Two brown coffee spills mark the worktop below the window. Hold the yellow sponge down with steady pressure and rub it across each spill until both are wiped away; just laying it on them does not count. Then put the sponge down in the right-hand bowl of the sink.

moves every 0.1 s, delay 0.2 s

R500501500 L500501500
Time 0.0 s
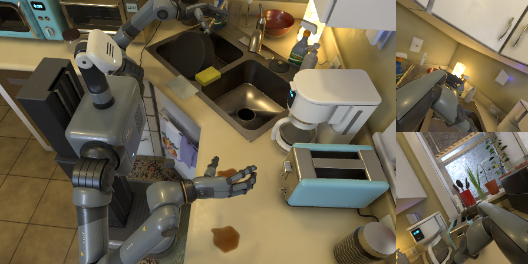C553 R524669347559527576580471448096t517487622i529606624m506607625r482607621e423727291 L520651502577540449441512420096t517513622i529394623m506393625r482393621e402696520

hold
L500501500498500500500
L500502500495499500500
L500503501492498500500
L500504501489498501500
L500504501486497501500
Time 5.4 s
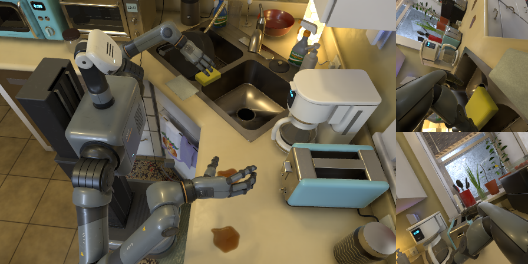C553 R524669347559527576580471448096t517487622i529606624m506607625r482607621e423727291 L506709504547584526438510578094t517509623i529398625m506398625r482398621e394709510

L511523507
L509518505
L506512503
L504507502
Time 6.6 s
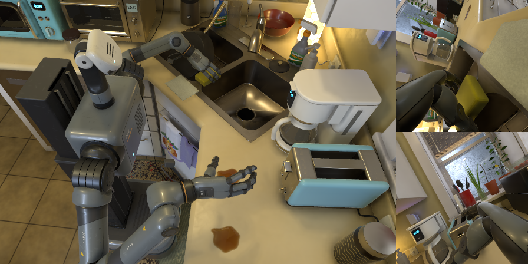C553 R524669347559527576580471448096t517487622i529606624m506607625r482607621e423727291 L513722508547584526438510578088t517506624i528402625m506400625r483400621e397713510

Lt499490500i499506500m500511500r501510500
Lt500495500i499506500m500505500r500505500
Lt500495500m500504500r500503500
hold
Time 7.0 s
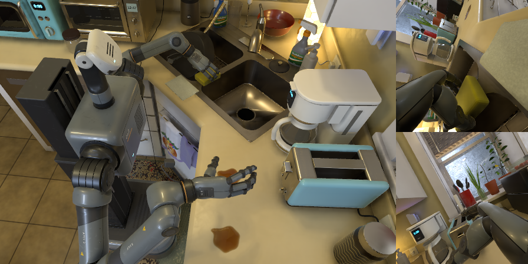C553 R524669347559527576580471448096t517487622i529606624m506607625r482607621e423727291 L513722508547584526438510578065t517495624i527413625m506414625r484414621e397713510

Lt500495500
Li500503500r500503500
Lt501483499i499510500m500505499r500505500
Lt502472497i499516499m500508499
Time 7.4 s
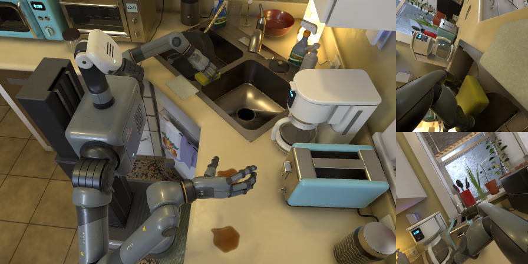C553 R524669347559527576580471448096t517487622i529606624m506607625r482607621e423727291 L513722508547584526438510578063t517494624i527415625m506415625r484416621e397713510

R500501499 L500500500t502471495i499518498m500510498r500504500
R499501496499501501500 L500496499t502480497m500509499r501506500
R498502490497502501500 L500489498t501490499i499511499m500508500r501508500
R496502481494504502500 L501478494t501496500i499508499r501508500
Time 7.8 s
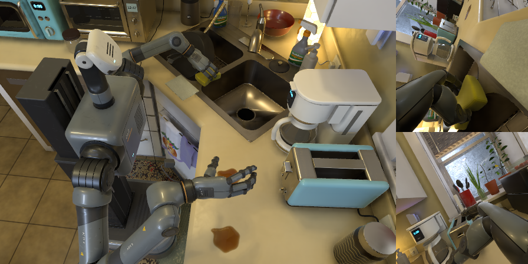C553 R524669347559527576580471448096t517487622i529606624m506607625r482607621e423727291 L513721508547584526438510578039t517478623i526423624m506421624r485421621e397713510

R495502472492507504500 L502469489500501500500t501497500i500506500r501506500
R494502465490508505500 L504468477500505500500t501497500m500504500r500504500
R493503461489509506500 L506473465500509500500t501497500i500504500r500503500
R493503460488510506500 L508484457500511500500t500497500
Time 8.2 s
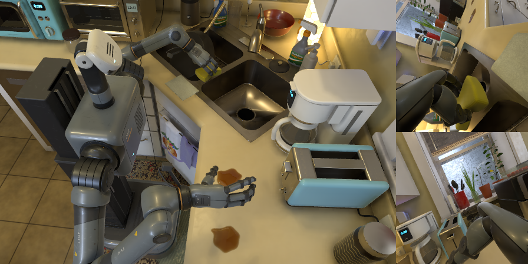C553 R523670339563535570578470445096t517487622i529606624m506607625r482607621e419724288 L513712505547585526439510578039t517481623i526425625m506425625r485430621e400710514

R493503460487510506500e489490493 L508494452500513499500
R493504460488509506500 L508500451499514499500t500496499
R493503460488509506500 L508501451499514500500i500504499
R494503460488510506500 L509501451500514500500m500502499
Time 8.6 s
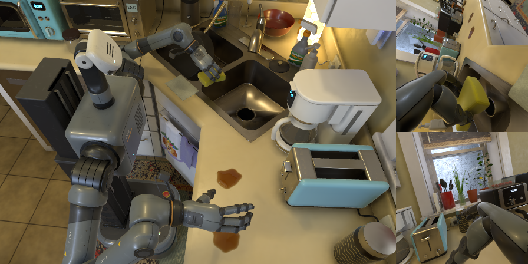C553 R519672320567554550572466440096t517487622i529606623m506607625r482607621e413719286 L516705484551584517454510588044t516486624i526424625m506426625r486433621e408705520

R494504460488510506500 L509501451500514499500t501494500
R494504460487510506500 L509501451499514499500
R494504460487510506500 L509501450499514499500i500504500m500502500
R494504461488509506500 L509501450499514499500e539470510
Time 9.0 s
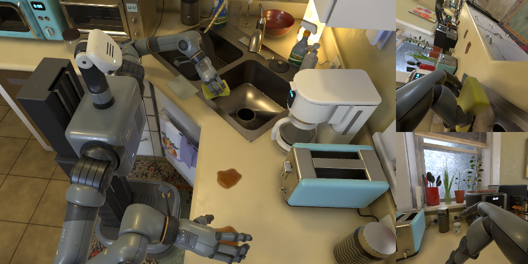C553 R516673302568567530567461436096t517487622i529606623m506607625r482607621e408715284 L520705463554584506473510596047t516488624i526424625m506425625r486433621e421700525

R494505460488509505500 L509502451499515499500
R494504460488510505500 L509502450500516499500
R494504464489509505500 L509502452500515499500
R496504474492507504500 L507502463499511499500e532452493
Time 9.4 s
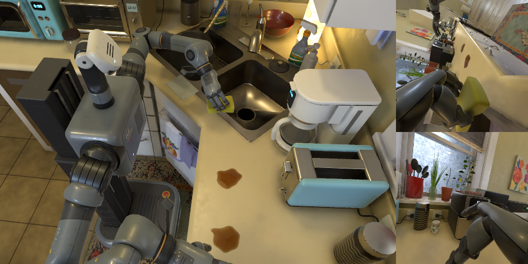C553 R513675283564576507561455435096t517487622i529606623m506607625r482607621e403711283 L523705441554584494495510599048t516488624i526423625m506425625r486433621e438688529

R498502485495504503500 L506501475499508499500e522467493
R498501490496503502500 L505501480499506499500e523491494
R498501492497503501500 L505501481498506499500
R499502491497502501500 L506502476499508500500
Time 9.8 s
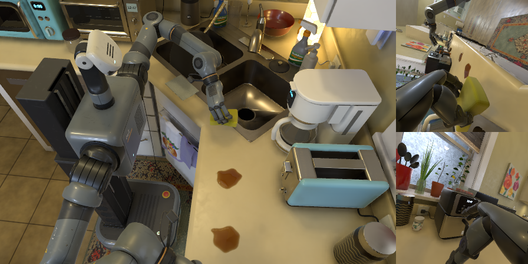C553 R511676273560580493558451435096t517487622i529606623m506607625r482607621e401708282 L525705426552584486510510599048t516488624i526423625m506425625r486433621e453669526

R499503491497502501500 L507504464500511500500
R499503493498502501500 L508507454500513500500
R500502496499501501500 L507514452500513500500
L506520457500510499500
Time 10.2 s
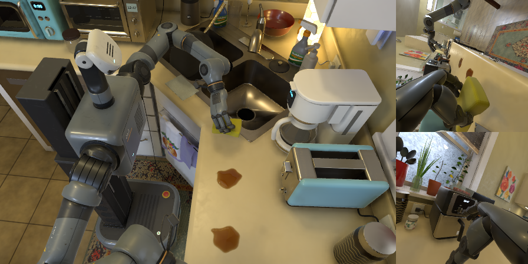C553 R511676269558581488557449435096t517487622i529606623m506607625r482607621e400707282 L528706413550584479524511597048t516488624i526423625m506425625r486433621e468678523

L505525468499506499500
L503527477499503500500
R499500500 L502524485
L502519490
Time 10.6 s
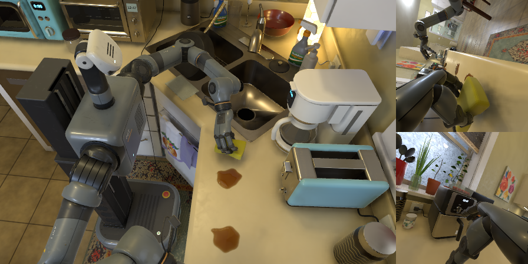C553 R511677268557581487557449435096t517487622i529606623m506607625r482607621e400707282 L530715396547584472536510593048t516488624i526423625m506425625r486433621e486690510

L501514494500500499500
L501509496
hold
hold
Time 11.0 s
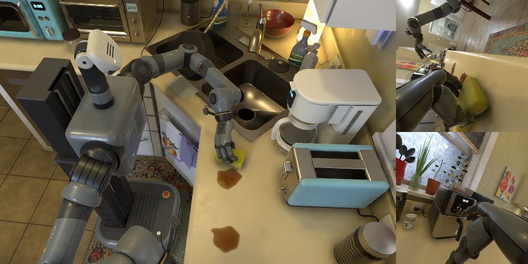C553 R511676268557581487557449435096t517487622i529606623m506607625r482607621e400707282 L531722391548583472537510592048t516488624i526423625m506425625r486433621e489695507

hold
hold
hold
R500502500
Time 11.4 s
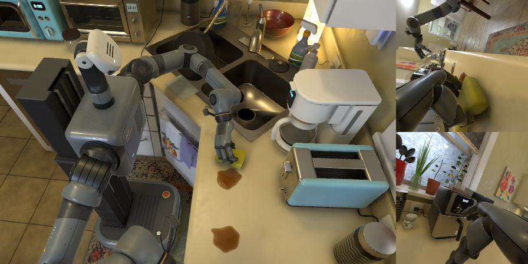C553 R511676268557581487557449435096t517487622i529606623m506607625r482607621e400707282 L531723391548583472537510593048t516488624i526423625m506425625r486433621e489695506

hold
hold
R500502500
L500502497
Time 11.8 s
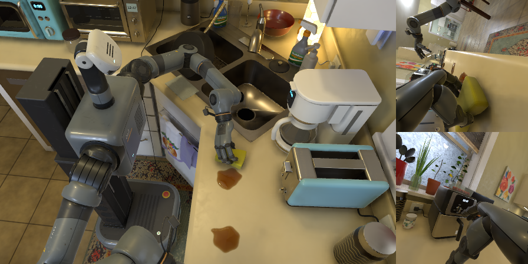C553 R511676268557581487557449435096t517487622i529606623m506607625r482607621e400707282 L531723391548583472537510593048t516488624i526423625m506425625r486433621e489695506

L500503493
L500503486500501500500
L501503478
L500503468500501500500
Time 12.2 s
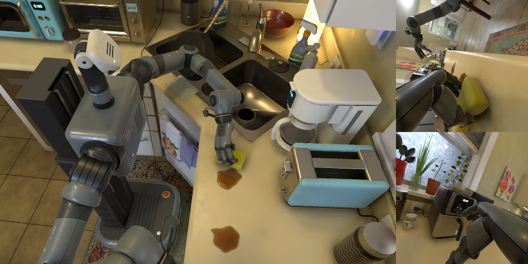C553 R511677268557581487557449435096t517487622i529606623m506607625r482607621e400707282 L531723389548583472537511592048t516488624i526424625m506425625r486433621e490696505

L500503460500501500500
L500502456500502500500
R501501500 L501502455
L500503454500502500500
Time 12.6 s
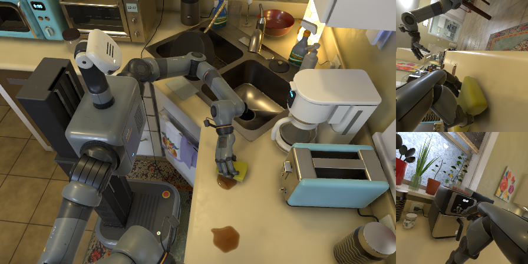C553 R511677268557581487557449435096t517487622i529606623m506607625r482607621e400707282 L531723375547583471538511592048t516489624i526424625m506425625r486433621e498697495

L499503454
L498502454499503499500
R500502499 L496502455499505499500
L495503455500506500500
